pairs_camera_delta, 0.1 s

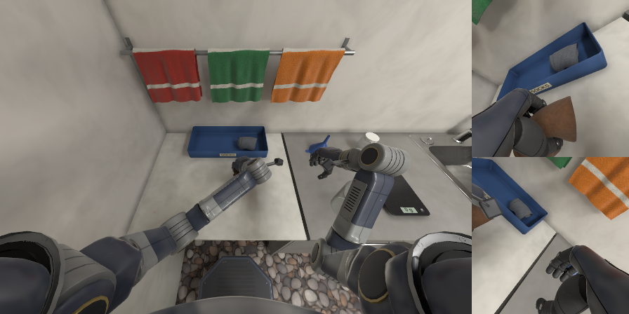R 305 47 591, 0 62 79, -14 -78 61, 43, tips 15 18 124, 21 75 125, 4 76 125, -13 76 122, -28 78 109. L 43 75 731, -1 59 81, 34 76 -55, 19, tips 16 -26 125, 21 -60 126, 4 -59 126, -12 -53 122, -28 -54 110. Base. Head 0 52. Camera 985, 0 -62 -79

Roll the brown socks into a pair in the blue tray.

R: position x=+0 y=+0 z=+0 grip=-1 thumb thumb_x=+0 thumb_y=+0 thumb_z=+0 ring ring_x=+0 ring_y=+0 ring_z=+0 little little_x=+0 little_y=+0 little_z=+0 | L: position x=-20 y=-15 z=-4 rotation rx=+0.3 ry=+2.7 rz=+3.6 grip=-15 thumb thumb_x=+0 thumb_y=-5 thumb_z=-1 index index_x=+0 index_y=+2 index_z=-1 middle middle_x=+0 middle_y=+0 middle_z=-1 ring ring_x=+0 ring_y=+1 ring_z=+0 little little_x=+0 little_y=-1 little_z=+0
